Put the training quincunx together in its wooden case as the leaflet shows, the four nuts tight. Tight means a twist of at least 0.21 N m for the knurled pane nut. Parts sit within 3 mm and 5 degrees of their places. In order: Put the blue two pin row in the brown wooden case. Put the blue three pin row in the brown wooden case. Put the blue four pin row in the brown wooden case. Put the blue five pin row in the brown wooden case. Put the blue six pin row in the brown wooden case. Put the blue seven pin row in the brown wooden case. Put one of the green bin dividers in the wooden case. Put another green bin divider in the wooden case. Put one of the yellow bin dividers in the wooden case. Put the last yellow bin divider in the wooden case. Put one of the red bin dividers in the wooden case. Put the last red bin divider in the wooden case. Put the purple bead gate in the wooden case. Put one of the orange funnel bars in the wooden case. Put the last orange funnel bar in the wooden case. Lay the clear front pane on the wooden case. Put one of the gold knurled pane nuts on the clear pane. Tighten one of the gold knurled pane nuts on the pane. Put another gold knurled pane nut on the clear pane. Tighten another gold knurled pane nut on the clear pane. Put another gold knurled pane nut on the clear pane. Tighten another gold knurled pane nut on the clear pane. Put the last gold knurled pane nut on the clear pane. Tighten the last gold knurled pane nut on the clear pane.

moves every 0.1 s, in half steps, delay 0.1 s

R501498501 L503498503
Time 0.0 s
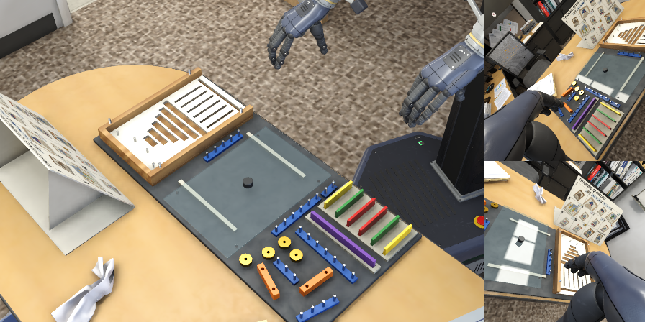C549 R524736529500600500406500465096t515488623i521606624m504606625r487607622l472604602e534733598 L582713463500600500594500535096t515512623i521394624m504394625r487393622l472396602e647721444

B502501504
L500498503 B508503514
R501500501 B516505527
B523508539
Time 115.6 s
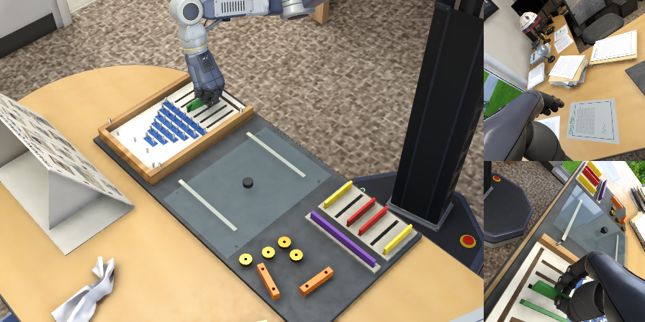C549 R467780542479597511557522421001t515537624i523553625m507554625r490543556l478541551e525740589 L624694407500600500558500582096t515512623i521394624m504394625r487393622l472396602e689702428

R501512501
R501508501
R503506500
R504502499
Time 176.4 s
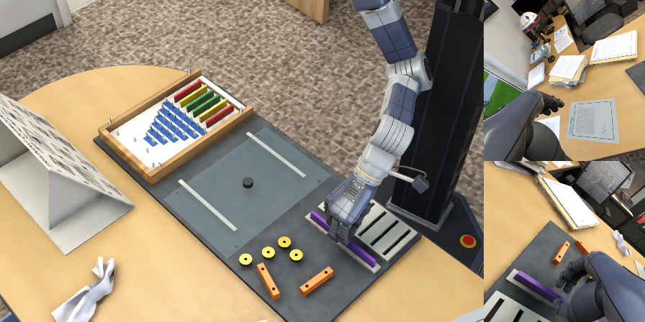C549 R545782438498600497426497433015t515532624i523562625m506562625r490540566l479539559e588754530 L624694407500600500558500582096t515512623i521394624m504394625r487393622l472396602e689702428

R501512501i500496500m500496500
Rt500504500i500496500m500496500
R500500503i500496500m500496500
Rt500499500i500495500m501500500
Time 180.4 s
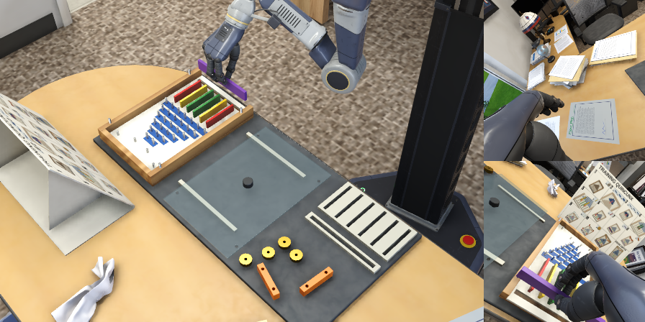C549 R478769550498600497426496433003t515538624i524556625m506556625r490542556l478542551e552763546 L624694407500600500558500582096t515512623i521394624m504394625r487393622l472396602e689703428

R496516510t501514495i498492497r499501499
R500510503
R501506501
hold
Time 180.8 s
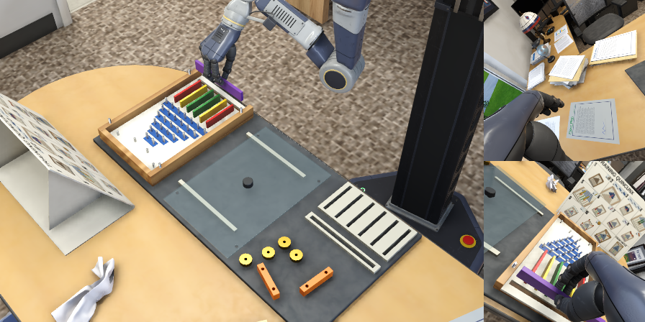C549 R477773553498600497426496433003t515538624i524556625m506556625r490543556l478542551e552763547 L624694407500600500558500582096t515512623i521394624m504394625r487393622l472396602e689703428

hold
hold
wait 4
R501500501497500503500
R503500503494500506500
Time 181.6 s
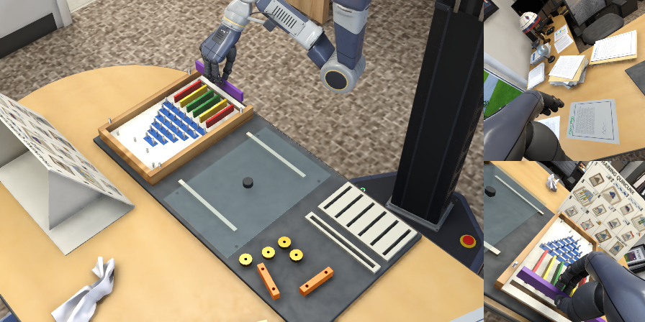C549 R477773553497600498426497433003t515538624i524556625m506556625r490543556l478542551e552763546 L624694407500600500558500582096t515512623i521394624m504394625r487393622l472396602e689702428

R506502506491500511500
R507506507488500517500
R507508507484500521500
R507508507481500524500
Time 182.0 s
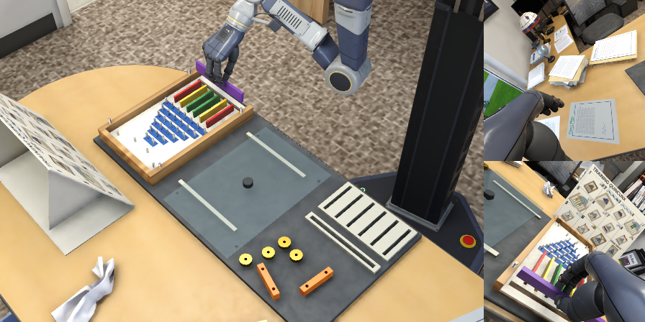C549 R477774554489599491427486433003t515538624i524556625m506556625r490543556l478542551e556763544 L624694407500600500558500582096t515512623i521394624m504394625r487393622l472396602e689702428

R507508507482500522500
R506510506485500517500
R506520506491500511500
R504530504
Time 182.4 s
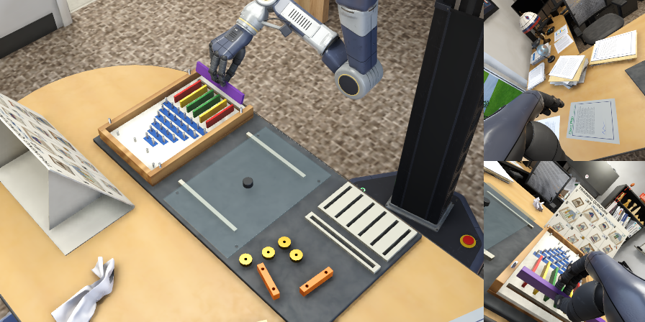C549 R478776554474594479431466436003t515538624i524556625m506556625r490543556l478542551e562762540 L624694407500600500558500582096t515512623i521394624m504394625r487393622l472396602e689702428

R501528504
R501522501
R501516501
R500512503
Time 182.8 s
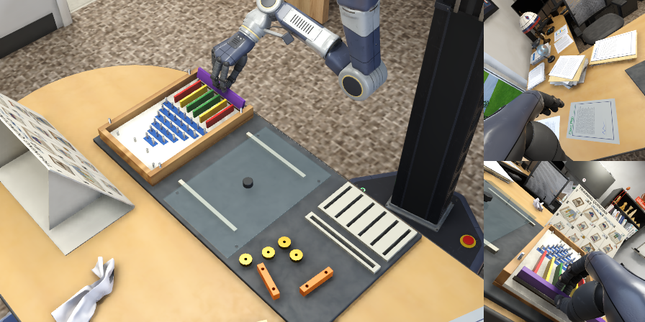C549 R478781555472593477431464437003t515538624i524556625m506556625r490543556l478542551e564762538 L624694407500600500558500582096t515512623i521394624m504394625r487393622l472396602e689702428

R503506503
R506502503
R504500502
R503500500502500496500
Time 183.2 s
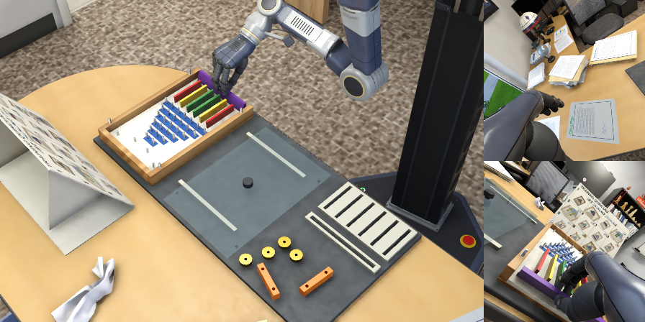C549 R479783555472593477431464437003t515538624i524556625m506556625r490543556l478542551e564762538 L624694407500600500558500582096t515512623i521394624m504394625r487393622l472396602e689702428

R501500499507500490500
R496500496513500485500
R493502493516500479500
R493502493519500476500
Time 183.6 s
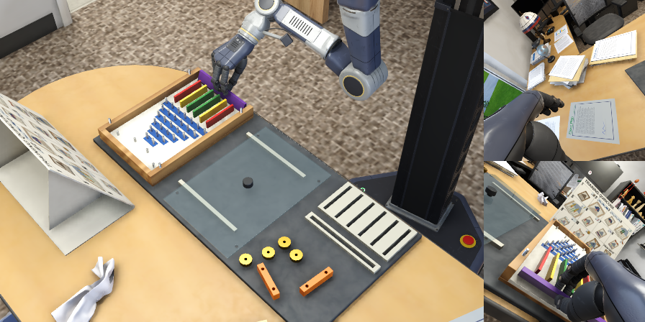C549 R479783554478596483429472435003t515538624i524556625m506556625r490543556l478542551e564762539 L624694407500600500558500582096t515512623i521394624m504394625r487393622l472396602e689702428

R493502493516500479500
R494504494513500485500
R496504498
hold
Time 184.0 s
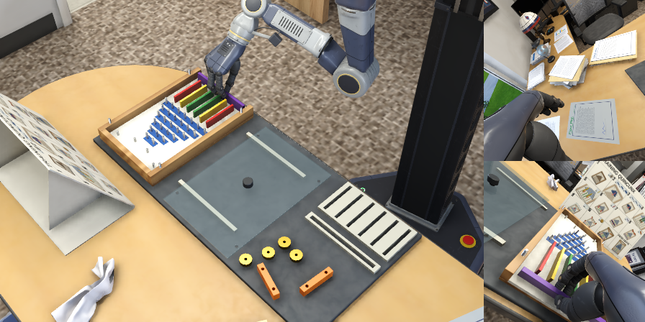C549 R477784553493600495426491433003t515538624i524556625m506556625r490543556l478542551e560763542 L624694407500600500558500582096t515512623i521394624m504394625r487393622l472396602e689703428

R500502500499500499500
hold
hold
hold
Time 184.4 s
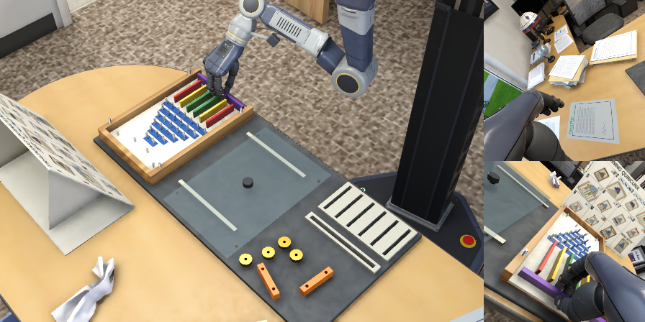C549 R477785553494600495426492433003t515538624i524556625m506556625r490543556l478542551e559763543 L624694407500600500558500582096t515512623i521394624m504394625r487393622l472396602e689702428

R501500501t500507498i499496499m500496498
R501498501t500501500i500501500m500499500
Rt500499500i500502500m500502500
R501498501t500498500i500503500m500503500
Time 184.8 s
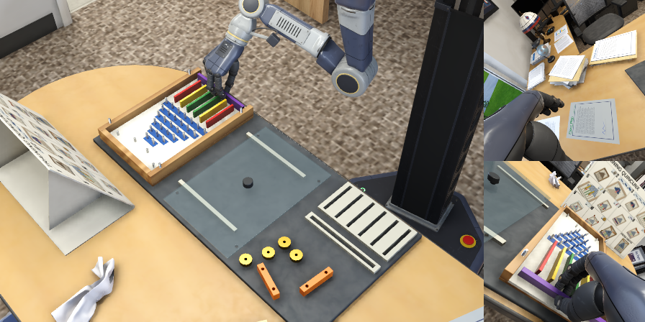C549 R477785553494600495426492433004t515537624i523556625m506556625r490543556l478542551e559763543 L624694407500600500558500582096t515512623i521394624m504394625r487393622l472396602e689703428

R500496503i500502500
R499494501
R499488501
R500478500t500497499i500505500m500504500r500500501
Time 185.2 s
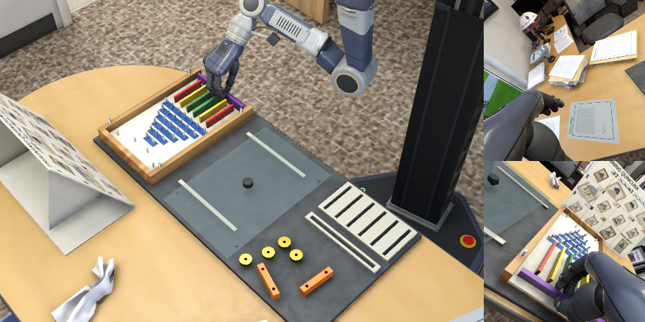C549 R477784553494600495426492433008t514535624i523558625m506558624r490543556l478542551e559763543 L624694407500600500558500582096t515512623i521394624m504394625r487393622l472396602e689702428

R502462496t501495500i500508501m500507501r500499502l500499501
R503452486i500508500m500508500r500498506l501498505
R508458465t500497501i500506501m500506501r500499504l500498504
R513470441500502500500t500498500i500501500m500501500r501497504l501499506
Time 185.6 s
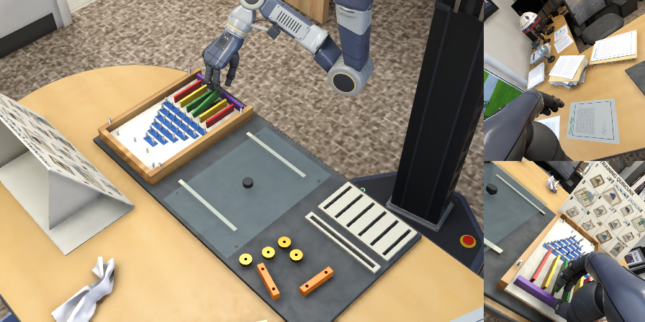C549 R477776551494600495426492433019t515531624i523565625m506565625r490542558l478541553e557763544 L624694407500600500558500582096t515512623i521394624m504394625r487393622l472396602e689702428

R518484417500504500500t500499500i500498500r501498504
R519492399500504500500m500498500l501500504
R521496389500506500500r500500502
R523498385500506500500r499501501
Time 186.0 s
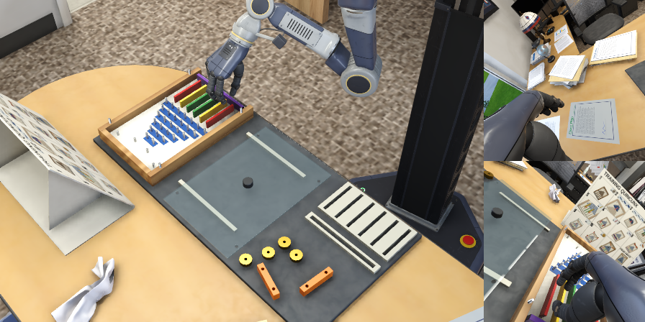C549 R480772537494600496425493434022t515529624i523566625m506566625r491539563l479540558e565762542 L624694407500600500558500582096t515512623i521394624m504394625r487393622l472396602e689702428

R524500383499506499500r499501501
R521500383499508499500r500501501
R521498383500508500500
R521498383500508500500
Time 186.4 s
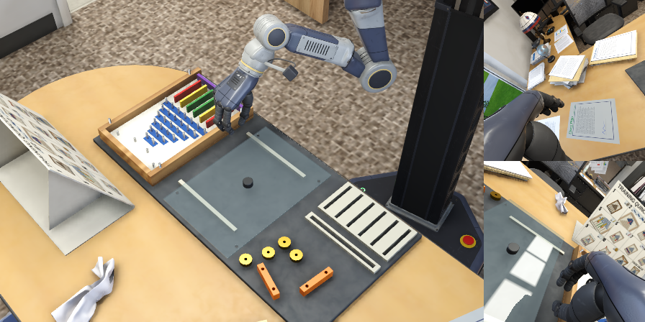C549 R486772507495600497421494439021t515529624i523565625m506565625r490540565l479540560e570761546 L624694407500600500558500582096t515512623i521394624m504394625r487393622l472396602e689702428

R521500383499508499500
R523500385499510499500
R523498385499510499500
R523498382499510499500e383490470
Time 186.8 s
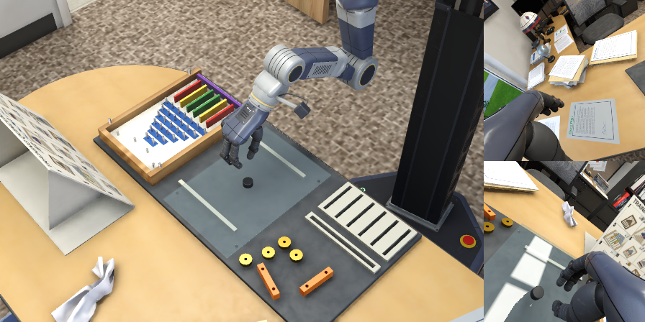C549 R491772480495600498418495444021t515529624i523565625m506565625r490540566l479540560e556763548 L624694407500600500558500582096t515512623i521394624m504394625r487393622l472396602e689702428

R521500383499510499500e384480450
R521500386499510499500e398470431
R524498383499508499500
R523496382499508499500
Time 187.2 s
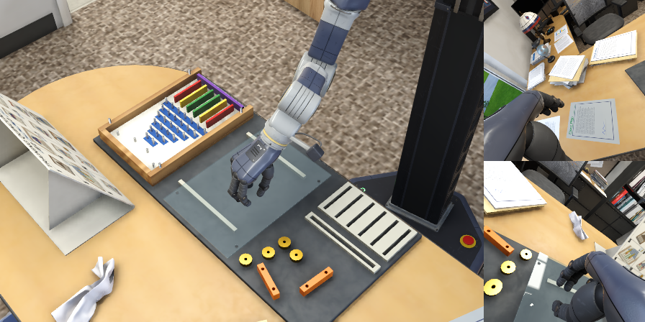C549 R496772454496600498414495450021t515529624i523565625m506565625r490540566l479540560e532759537 L624694407500600500558500582096t515512623i521394624m504394625r487393622l472396602e689703428

R523498385499508499500
R521500389499508499500
R519504401499506499500
R515510417497506500500
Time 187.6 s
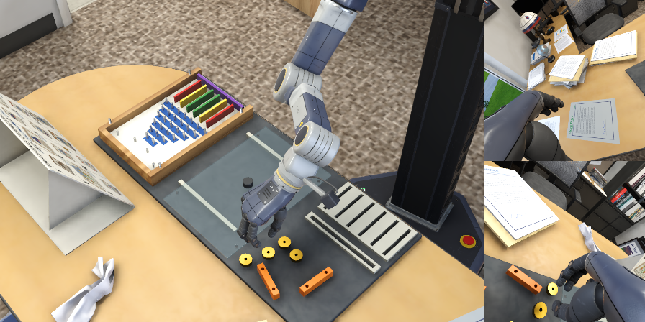C549 R501772427496600499411496455021t515529624i523565625m506565625r490540566l479540560e522748514 L624694407500600500558500582096t515512623i521394624m504394625r487393622l472396602e689702428

R510520441496504498500
R507526463497504497500
R503524483
R500518494
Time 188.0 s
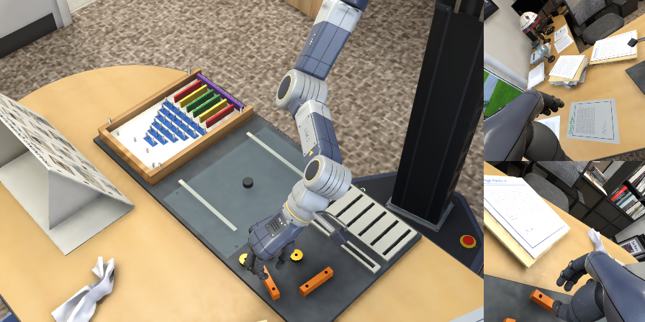C549 R504776413497600499409497459021t515529624i523565625m506565625r490540566l479540560e524741502 L625694407500600500558500582096t515512623i521394624m504394625r487393622l472396602e689702428

R499512501499502501500
R500506503500502500500
R500502503
hold
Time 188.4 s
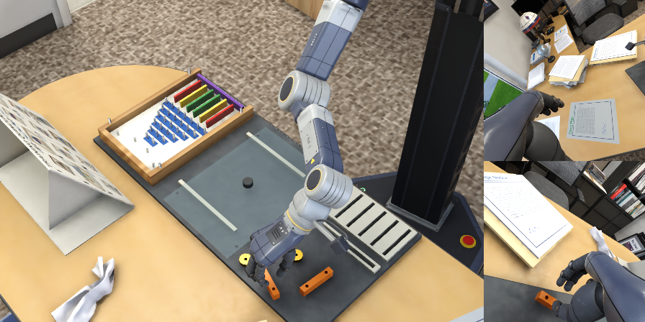C549 R504779411497600499409496460021t515529624i523565625m506565625r490540566l479540560e525741501 L624694407500600500558500582096t515512623i521394624m504394625r487393622l472396602e689702428

hold
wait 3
R498498504
hold
R500498503
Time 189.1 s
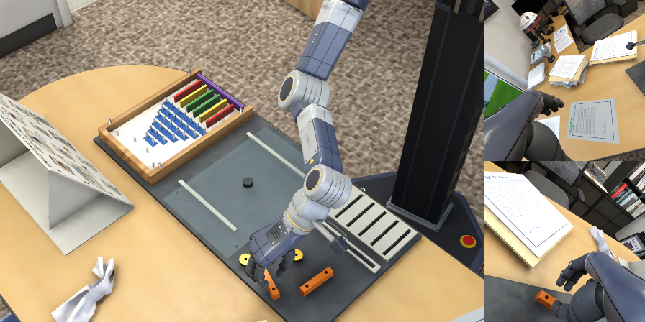C549 R504779412497600499409497460021t515529624i523565625m506565625r490540566l479540560e525741502 L624694407500600500558500582096t515512623i521394624m504394625r487393622l472396602e689702428

hold
R500500503
R500506503
R500516503
R503526503
R503530503
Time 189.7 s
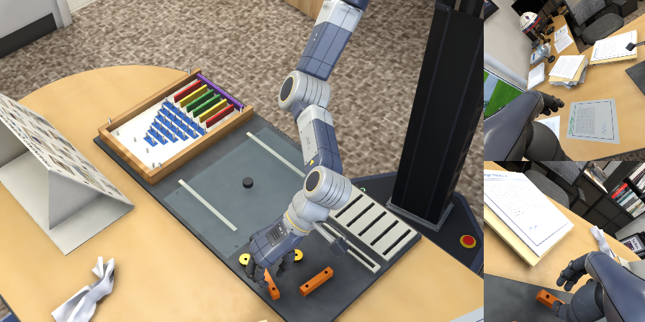C549 R504781412497600499409497460021t515529624i523565625m506565625r490540566l479540560e525741502 L624694407500600500558500582096t515512623i521394624m504394625r487393622l472396602e689702428

R500530503
R500526503t500504500i500497500m500496500
R498520504i500496500m500495500
R499512501t500504500i500496500m500495500
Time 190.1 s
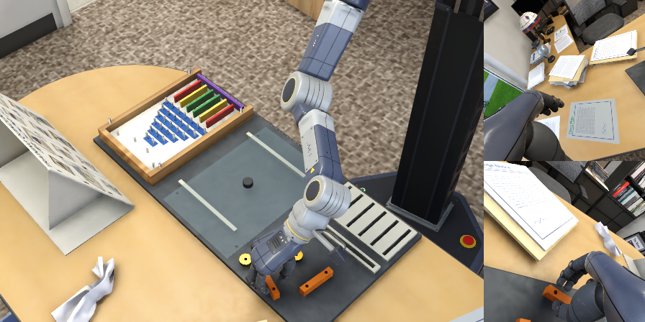C549 R504787412497600499409497460020t515530624i524564625m506565625r490540566l479540560e526743503 L624694407500600500558500582096t515512623i521394624m504394625r487393622l472396602e689702428

Rt500504500i500496500m500495500
Rt500504500i500496500m500495500
R500498503t500499500i500497500m500500499
Rt500505498i500498499m500497498l500500499
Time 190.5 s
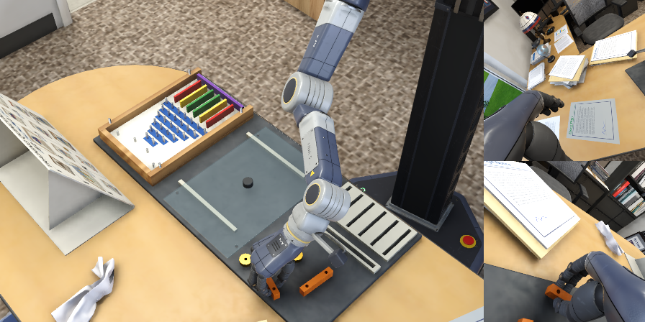C549 R504789412497600499409497460011t515533625i524560626m506559626r490540566l479540560e527743503 L624694407500600500558500582096t515512623i521394624m504394625r487393622l472396602e689702428

Rt501511496i499497498m500495497r500500497l500500497
Rt502516495i499495498m500493497
R500496503r500500497l501500497
R500488503t501513496i499494498r500500497l501501498
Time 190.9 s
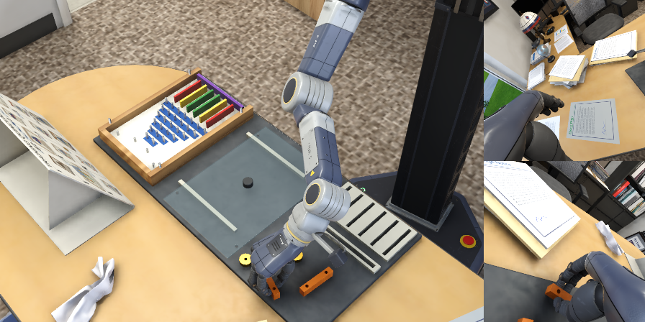C549 R504789412497600499409497460010t515535624i524559625m506559625r490540563l479540557e527743503 L624694407500600500558500582096t515512623i521394624m504394625r487393622l472396602e689702428

R500476503l501501498e490494498
R500458503r500500497l500500498e486490497
R498442504e489488494
R494438511500498500500r500500497l500500498
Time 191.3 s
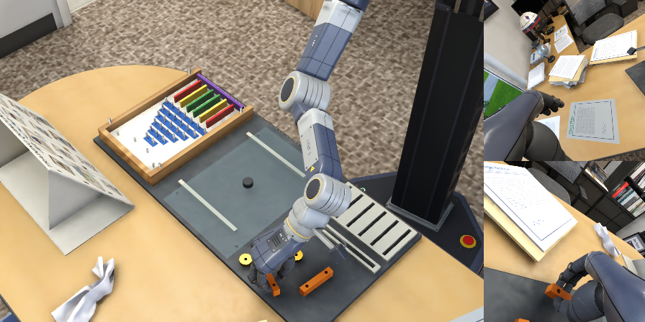C549 R504785412497600499409496460009t515535624i524559625m506559625r491540561l479541555e525742503 L625694407500600500558500582096t515512623i521394624m504394625r487393622l472396602e689703428

R487440521
R474452539500498500500r499501498l500501498
R460468557500494500500
R447482578500492500500
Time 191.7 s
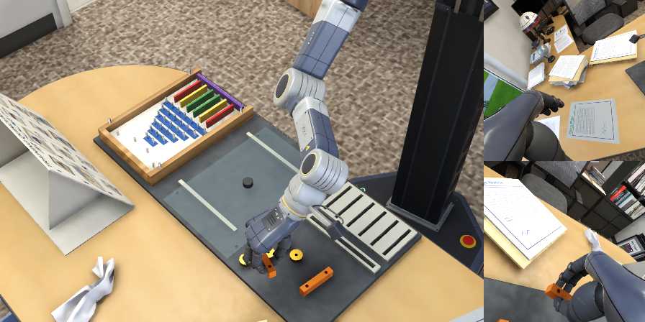C549 R501771416497600498409496459009t515535624i524559625m506559625r490540558l479541553e522742505 L625694407500600501558500582096t515512623i521394624m504394625r487393622l472396602e689702428

R437492593500490500500r500502499l500501499
R432498600500488500500e492534588
R431500602500486500500e499530586
R431500604501484499500e509528579
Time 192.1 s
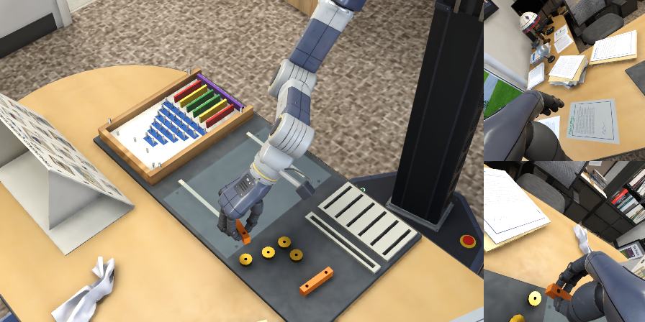C549 R488769435497600498413496452009t515535624i524559625m506559625r490542556l478542551e519750522 L624694407500600501558500582096t515512623i521394624m504394625r487393622l472396602e689702428

R431500604501482499500e517524573
R430498603500482500500e518518563
R430498603500482500500e517512556
R430500603501480501500
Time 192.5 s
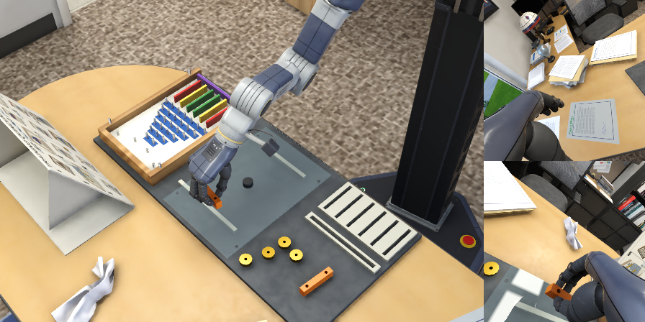C549 R472769458498600497420496441009t515535624i524559625m506559625r490542556l478542551e523755539 L624694407500600501558500582096t515512623i521394624m504394625r487393622l472396602e689703428

R430500603501480501500
R430500603500480500500
R431500604500480500500
R431500604501480501500
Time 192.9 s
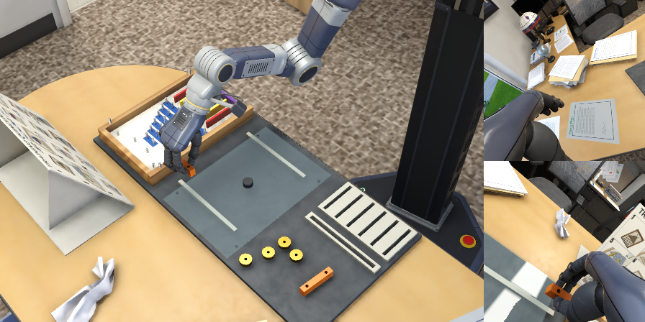C549 R456769481498600497430496429009t515535624i524559625m506559625r490542556l478542551e524756548 L624694407500600500558500582096t515512623i521394624m504394625r487393622l472396602e689703428

R430498603501480501500e467480537
R431498602500482500500e461474537
R432500600500484500500e461470534
R440504590500484500500
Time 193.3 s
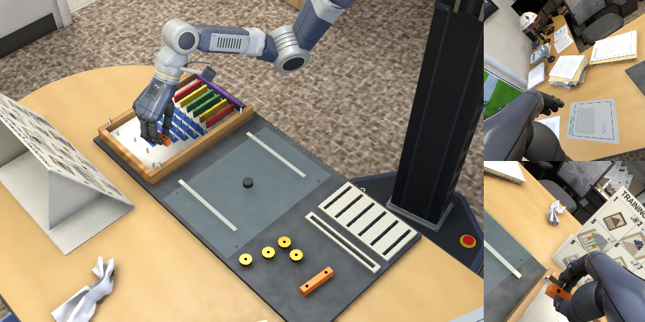C549 R442769501498600497440496420009t515535624i524559625m506559625r490542556l478542551e518752556 L624694407500600500558500582096t515512623i521394624m504394625r487393622l472396602e689703428

R450508578500486500500
R463514557501488501500
R475520540501490501500
R487520521500494500500
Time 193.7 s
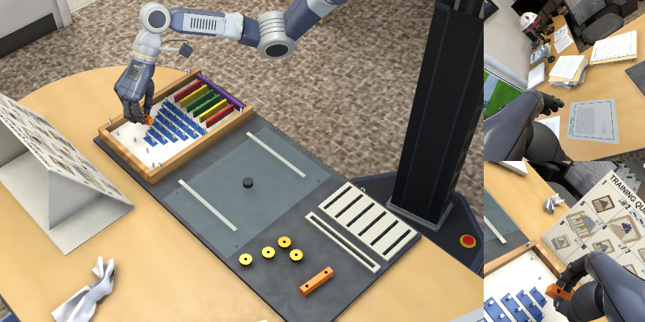C549 R429771520498600497450496413009t515535624i524559625m506559625r490542556l478542551e511746561 L624694407500600500558500582096t515512623i521394624m504394625r487393622l472396602e689703428

R496516510500496500500
R498510504
R500504503501498501500
hold
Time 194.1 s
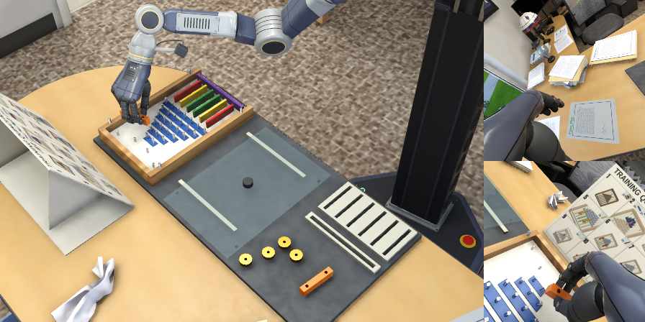C549 R427775524499600497453496412009t515535624i524559625m506559625r490542556l478542551e510745562 L624694407500600500558500582096t515512623i521394624m504394625r487393622l472396602e689703428

R503500500
hold
hold
hold
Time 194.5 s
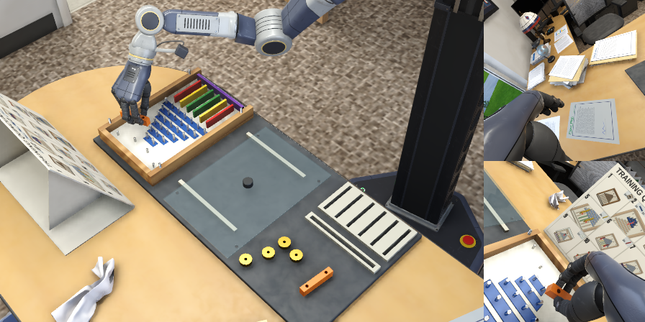C549 R427776524498600497454497411009t515535624i524559625m506559625r490542556l478542551e510745562 L624694407500600500558500582096t515512623i521394624m504394625r487393622l472396602e689702428

hold
R503498500
hold
R503498500
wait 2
R493502493
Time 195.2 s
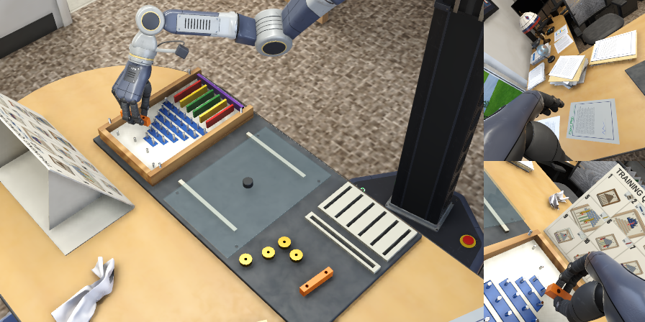C549 R427776523498600497454497411009t515535624i524559625m506559625r490542556l478542551e510745562 L624694407500600500558500582096t515512623i521394624m504394625r487393622l472396602e689702428

R483506485
R476510478500498500500
R474512475
R479514481
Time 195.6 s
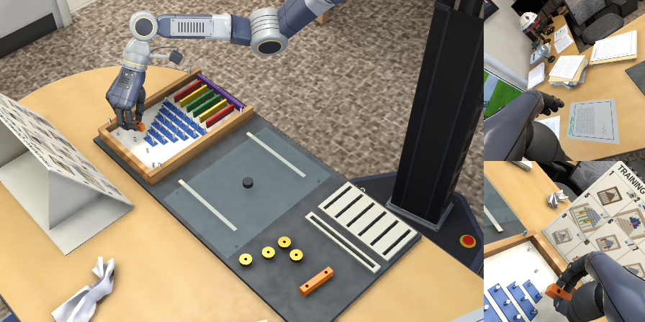C549 R424777520499600497455497411009t515535624i524559625m506559625r490542556l478542551e507743560 L624694407500600500558500582096t515512623i521394624m504394625r487393622l472396602e689702428

R489516491
R497514497
R500512500
R501508501
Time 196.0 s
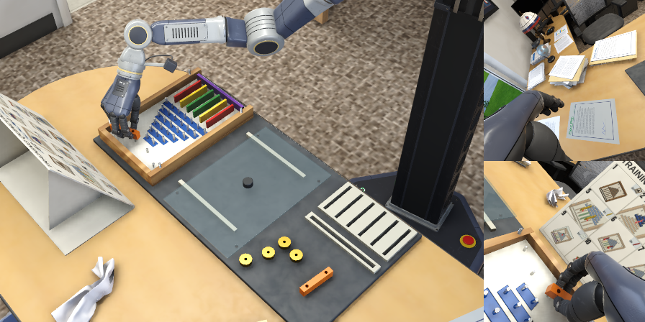C549 R421781517499600497455497411009t515535624i524559625m506559625r490542556l478542551e504741558 L624694407500600500558500582096t515512623i521394624m504394625r487393622l472396602e689703428

R500502503
hold
R500498497
R503498497
